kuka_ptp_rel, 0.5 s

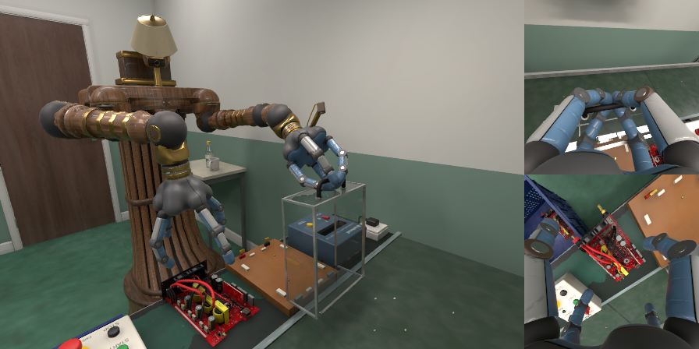R joints 35 98 -98 60 106 -82 15, 882 -293 169, 4 11 -99, 99 16 6, 195, tips 0 -121 175, 85 0 179, 0 122 173, -70 0 179. L joints 8 96 -94 50 -122 37 8, 1110 -51 328, 85 -24 -47, 19 -69 70, 2, tips 0 12 175, 9 -1 173, 0 -10 173, -13 0 176. Torso joints 193. Camera 1422 -556 500, -72 65 -26, 67 74 -2

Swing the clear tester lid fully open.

R: PTP_REL {A1 -0.79, A2 -3.83, A3 -2.14, A4 -1.15, A5 -1.89, A6 4.35, A7 3.86}
L: PTP_REL {A1 -12.17, A2 -3.22, A3 4.41, A4 -27.05, A5 13.89, A6 -6.13, A7 -24.33}
L: GRIP(0.0)
L: SET_index({index_x -1.1, index_y -0.1, index_z 0.0})
L: SET_middle({middle_x -0.3, middle_y 1.1, middle_z 0.3})
L: SET_ring({ring_x 2.0, ring_y 0.8, ring_z -0.7})
SET_torso({t1 1.5})
